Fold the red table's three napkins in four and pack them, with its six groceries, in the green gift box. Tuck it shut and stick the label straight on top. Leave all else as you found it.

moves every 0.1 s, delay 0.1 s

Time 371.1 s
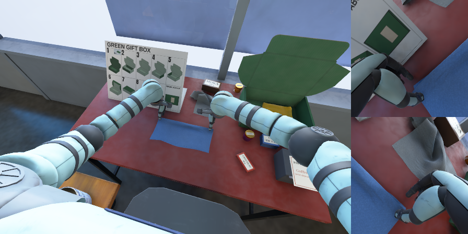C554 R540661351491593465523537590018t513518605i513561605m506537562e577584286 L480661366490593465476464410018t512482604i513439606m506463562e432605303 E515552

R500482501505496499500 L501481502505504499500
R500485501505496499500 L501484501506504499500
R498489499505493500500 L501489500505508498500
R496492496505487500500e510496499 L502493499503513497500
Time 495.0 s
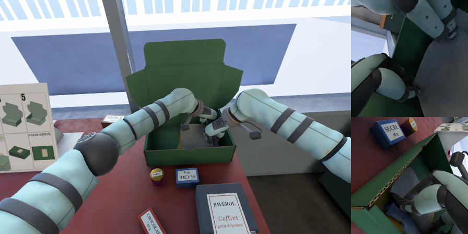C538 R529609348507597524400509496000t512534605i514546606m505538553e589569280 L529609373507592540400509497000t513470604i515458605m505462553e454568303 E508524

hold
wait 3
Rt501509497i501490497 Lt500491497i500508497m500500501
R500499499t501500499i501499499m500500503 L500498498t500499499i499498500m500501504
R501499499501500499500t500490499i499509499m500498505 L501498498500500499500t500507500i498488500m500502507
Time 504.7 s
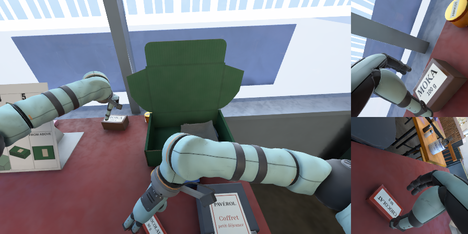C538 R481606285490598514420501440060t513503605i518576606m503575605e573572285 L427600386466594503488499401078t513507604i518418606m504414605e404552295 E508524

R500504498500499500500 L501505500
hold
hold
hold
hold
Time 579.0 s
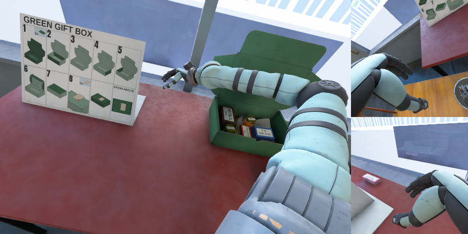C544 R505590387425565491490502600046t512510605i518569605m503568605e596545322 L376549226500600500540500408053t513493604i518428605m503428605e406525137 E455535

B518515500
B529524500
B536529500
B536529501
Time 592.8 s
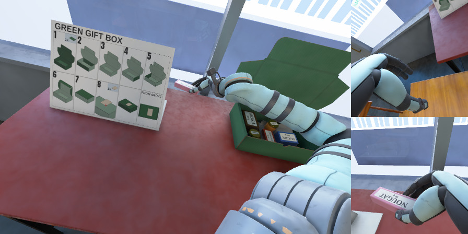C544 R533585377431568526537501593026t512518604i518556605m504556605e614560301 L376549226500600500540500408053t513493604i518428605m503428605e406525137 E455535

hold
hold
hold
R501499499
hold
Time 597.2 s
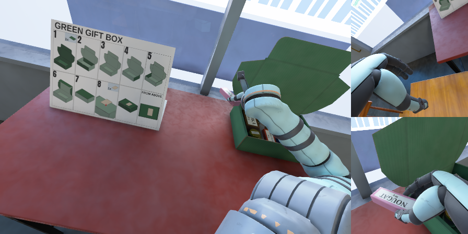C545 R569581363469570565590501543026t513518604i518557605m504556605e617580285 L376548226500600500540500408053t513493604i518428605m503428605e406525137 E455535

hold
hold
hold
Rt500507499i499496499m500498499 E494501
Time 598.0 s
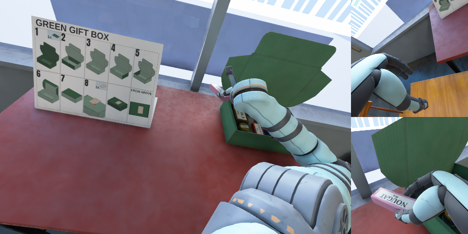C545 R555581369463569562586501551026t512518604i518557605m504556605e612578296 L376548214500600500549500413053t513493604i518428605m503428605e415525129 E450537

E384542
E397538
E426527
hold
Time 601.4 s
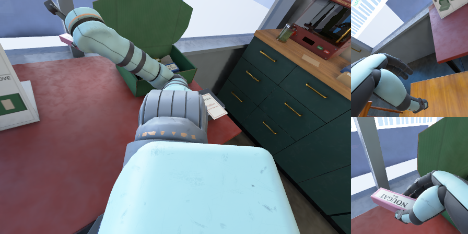C549 R440578375432570524534501594026t512518604i517557605m504556605e522589355 L408547146500600500591500459053t513493604i518428605m503428605e490523101 E414550

R493486496500489501500
R493489496500489501500
R493491496500489500500
R493493495500489500500t500508499i500495499
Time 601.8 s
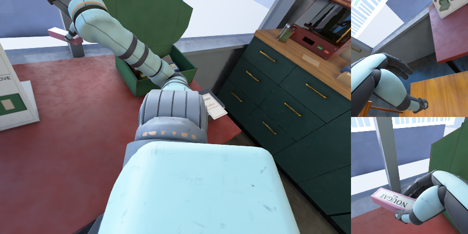C549 R436573373429569512518502598026t512518604i517557605m504556605e521587356 L408547146500600500591500459053t513493604i518428605m503428605e490523101 E414550

R492494495500489500500t500509499i500494499
R492494495500489501500t500510498m500497499
R492494495500489501500t501510498
R492495495500489500500
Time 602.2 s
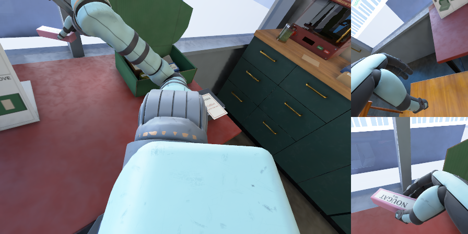C549 R432571371428569500501502600026t511518605i518557605m504556605e520588356 L408547146500600500591500459053t513493604i518428605m503428605e490523101 E414550

R492495494500489500500
R491495494500488500500
R491496494500489501500
R492497494500489501500
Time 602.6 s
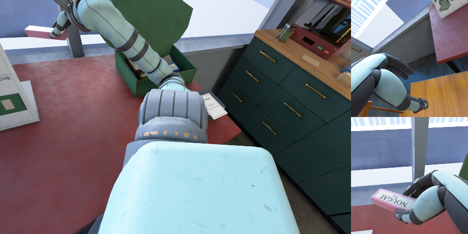C549 R427569368429570487484502599026t511518604i518557606m504556605e519588356 L408547146500600500591500459053t513493604i518428605m503428605e490523101 E414550

R493498495500491500500
R495498497500494500500
R498498498
hold
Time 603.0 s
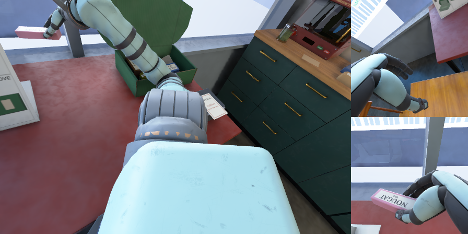C549 R424569366431570479472502596026t511518604i518557606m504556605e517588356 L408547146500600500591500459053t513493604i518428605m503428605e490523101 E414550

hold
Rt502508498
Rt502506499i500495499m500497500
Re512485506
Rm500498500e523468512
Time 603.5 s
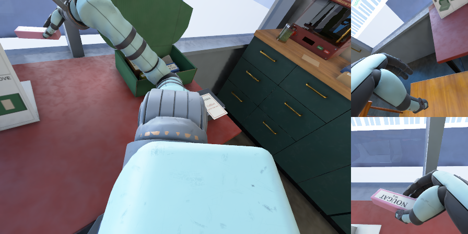C549 R424569366431569479472502596026t512518604i518557606m504556605e517588356 L408547146500600500591500459053t513493604i518428605m503428605e490523101 E414550

Re526460513
Re523458511
Re520458508
Re515459505
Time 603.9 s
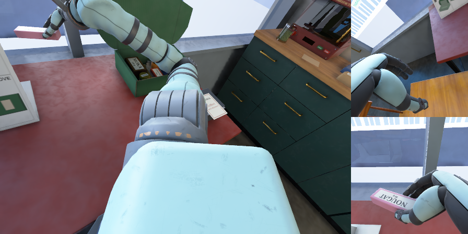C549 R424569366431569479473502596026t513518604i518557606m504556606e527573361 L408547146500600500591500459053t513493604i518428605m503428605e490523101 E414550

Re513459504
Re508471502
hold
hold
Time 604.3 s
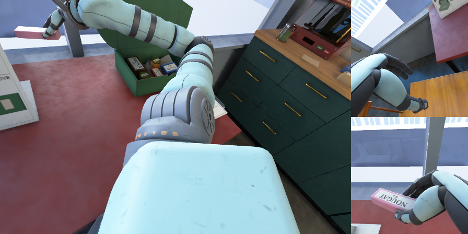C549 R424569366431569479472502596026t513518604i518557606m504556606e533557362 L408547146500600500591500459053t513493604i518428605m503428605e490523101 E414550

hold
hold
R501498495500497500500
R500496490500493500500
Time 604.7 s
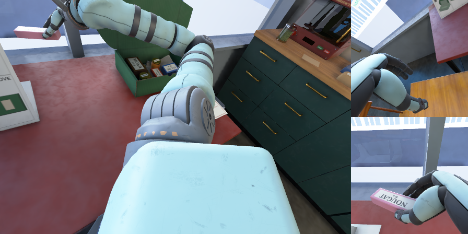C549 R424569366431569479473502596026t513518604i518557606m504556606e533557362 L408547146500600500591500459053t513493604i518428605m503428605e490523101 E414550

R499495485500490500500
R498495481500488500500
R497494479500487500500
R497494478500486501500
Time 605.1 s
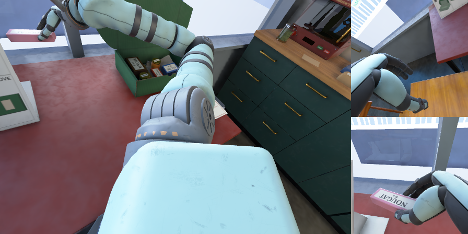C549 R423568360435570470460502591026t513518604i518557606m504556606e533557362 L408547146500600500591500459053t513493604i518428605m503428605e490523101 E414550

R497494478500486501500
R497494478500487500500t500507499
R496495477500487500500t499508498i500494498m500497499
R496495476499486500500t499509498
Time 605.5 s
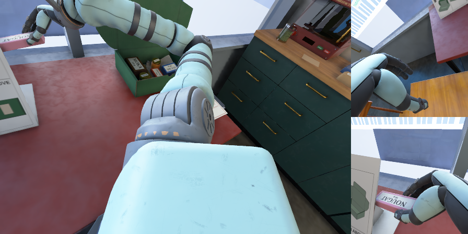C549 R422566350442570457442501581026t513517604i518557606m504556606e532557363 L408547146500600500591500459053t513493604i518428605m503428605e490523101 E414550

R496495476499486500500t500510498i500493498
R496495476500486500500i500494498
R496495475500487500500
R496495474500488500500
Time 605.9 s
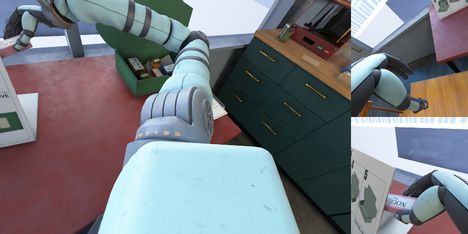C549 R420565339453570446426502567026t512518604i518556605m503556605e528555363 L408547146500600500591500459053t513493604i518428605m503428605e490523101 E414550

R495495474500489501500
R495496473500489501500
R495496473499488500500
R494496473499488500500
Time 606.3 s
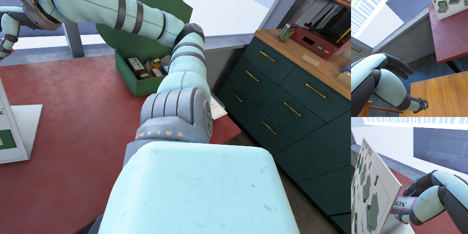C549 R417564327462570439416501554026t511518604i518556605m503556605e523551364 L408547146500600500591500459053t513493604i518428605m503428605e490523101 E414550

R494496472500489500500
R494496471500489500500
R494496471499489500500
R494496472499489500500t502510499i499495499
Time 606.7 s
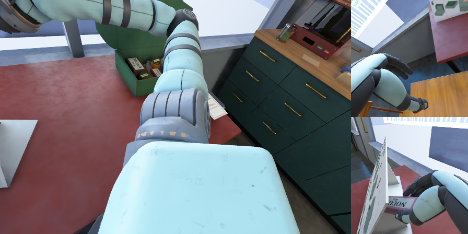C549 R414563315474570433407502538026t511518604i518556605m503556605e515544364 L408547146500600500591500459053t513493604i518428605m503428605e490523101 E414550

R495497477500491501500
R496497483500494501500t502507499i499497499
R499498491500496500500i500496499
R501498497
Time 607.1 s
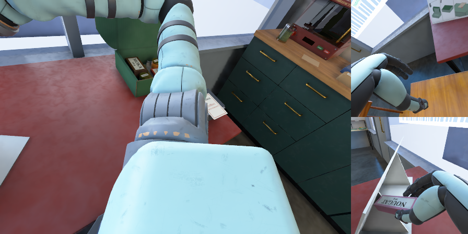C549 R412562305483570430403502525026t512518605i518556605m503556606e509534363 L408547146500600500591500459053t513493604i518428605m503428605e490523101 E414550

hold
hold
E507498
E528494
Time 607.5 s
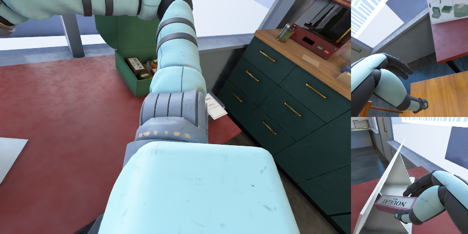C549 R412562304484570430403502524026t512518604i518556605m503556605e508533362 L408547146500600500591500459053t513493604i518428605m503428605e490523101 E414550

E558487
E591479
E619473
E637469
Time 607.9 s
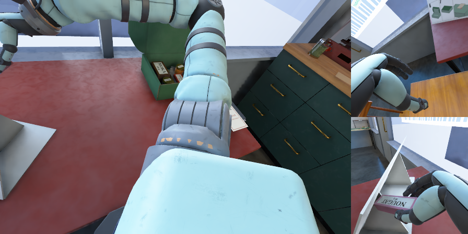C550 R429562320470570435410502544026t512518604i518556605m503556605e536533357 L393547167500600500580500440053t513493604i518428605m503428605e463523105 E426547

E644467
E639468
E622472
E594479
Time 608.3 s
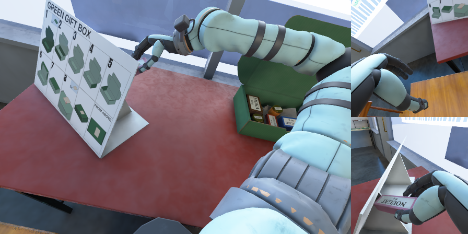C550 R494562342438570464451502587026t512518604i518556605m503556605e603533311 L376547238500600500531500405053t513493604i518428605m503428605e398523147 E461539

E559487
hold
hold
hold
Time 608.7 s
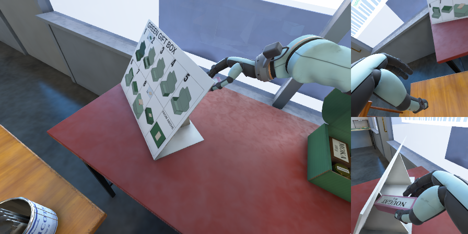C548 R531563337430570486482502598026t512518604i518556605m503556605e624534274 L386548276500600500500500400053t513493604i518428605m503428605e378524183 E479535

hold
hold
hold
R501498499 L506499502501502500500t500498500i500501500m500502500
R503498500 L513499505502504499500t500495500i500505500m500505500
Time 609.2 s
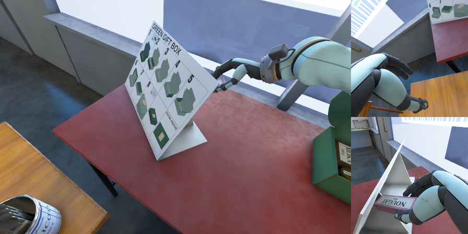C548 R532563337430570486483502599026t512518604i518556605m503556606e624534272 L387548278500600500498500400053t513493604i518428605m503428605e377524184 E480535

R505498501 L520499507504506499500t500495500
R506498501 L524499510505508499500t500495500i500505500m500505500
R508498501 L526499511505508499500t500496500i500505500m500505500
R509498501 L526500510505508499500t500496500i500505500m500505500
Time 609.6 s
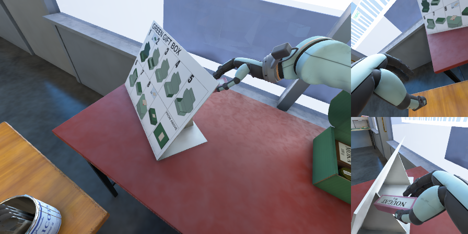C548 R534563338430570486483502599026t512518604i518556605m503556606e625535272 L396548282501600506488506401042t513488604i518433605m503433605e376524187 E480535

R509498500 L526501510505509498500t500496500i500505500m500505500
R510497499 L526500510505509498500t500496500i500505500m500505500
R511498499 L526500510505509498500t500496500i500505500m500505500
R512498499 L525501509505508498500t500496500i500505500m500505500
